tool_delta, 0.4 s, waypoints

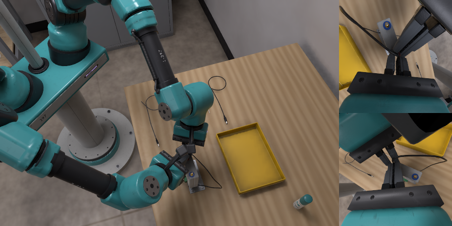R -6 793 294, 54 57 62, 75 0 -66, 2. L 11 809 328, -12 89 -45, -97 0 26, 7. Camera 939, -5 87 50, 100 6 0

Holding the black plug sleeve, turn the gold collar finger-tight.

R500500500500500500498 L500501499501500499493
